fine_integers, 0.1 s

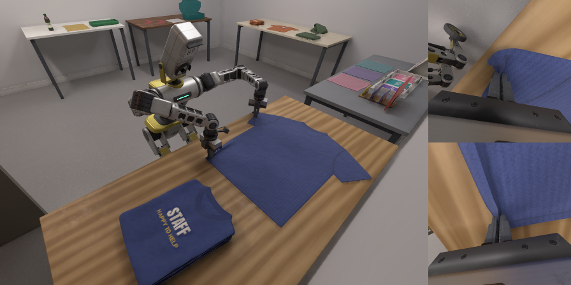R 421 -63 814, 1 0 -100, 100 -1 1, 5. L 326 407 815, 0 -1 -100, 87 50 0, 3. Base. Camera 972 -550 1540, -56 51 -65, 66 75 2
42094,-6332,81422,22274,22039,126,480,32627,40704,81454,15682,27149,-141,317,0,0,0

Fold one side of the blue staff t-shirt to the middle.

41570,-6350,81422,22355,22119,49,614,32144,40823,81454,15699,27161,-166,0,-6,-4,0
